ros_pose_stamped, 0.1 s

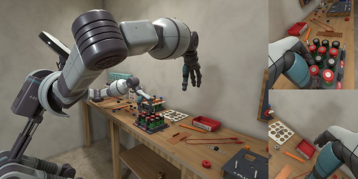R 583 -636 312, 0 0 -100, 100 0 0, 119, tips 21 -14 152, 30 130 154, 6 130 155. L 582 -306 81, -30 -15 -94, -47 88 1, 23, tips 22 -28 153, 22 -88 155, 9 -54 91. Base. Camera -193 -966 464, 70 69 -20, 70 -72 -3
right_pose: {position: {x: 0.5827, y: -0.6365, z: 0.3116}, orientation: {x: 0.707, y: 0.707, z: 0.000, w: 0.000}}
right_gripper: {position: 0.1190}
right_thumb: {thumb_x: 0.0213, thumb_y: -0.0135, thumb_z: 0.1519}
right_index: {index_x: 0.0300, index_y: 0.1296, index_z: 0.1536}
right_middle: {middle_x: 0.0057, middle_y: 0.1303, middle_z: 0.1545}
left_pose: {position: {x: 0.5822, y: -0.3064, z: 0.0810}, orientation: {x: 0.241, y: -0.955, z: 0.035, w: 0.168}}
left_gripper: {position: 0.0227}
left_thumb: {thumb_x: 0.0216, thumb_y: -0.0277, thumb_z: 0.1531}
left_index: {index_x: 0.0224, index_y: -0.0880, index_z: 0.1549}
left_middle: {middle_x: 0.0089, middle_y: -0.0537, middle_z: 0.0912}
base: {forward: 0.0000, left: 0.0000, turn_left: 0.000}

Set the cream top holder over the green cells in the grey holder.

right_pose: {position: {x: 0.5826, y: -0.6366, z: 0.3117}, orientation: {x: 0.707, y: 0.707, z: 0.000, w: 0.000}}
left_pose: {position: {x: 0.5918, y: -0.3015, z: 0.1019}, orientation: {x: 0.241, y: -0.955, z: 0.035, w: 0.168}}
left_gripper: {position: 0.0230}
left_thumb: {thumb_x: 0.0214, thumb_y: -0.0280, thumb_z: 0.1531}
left_index: {index_x: 0.0222, index_y: -0.0881, index_z: 0.1549}
left_middle: {middle_x: 0.0089, middle_y: -0.0547, middle_z: 0.0928}
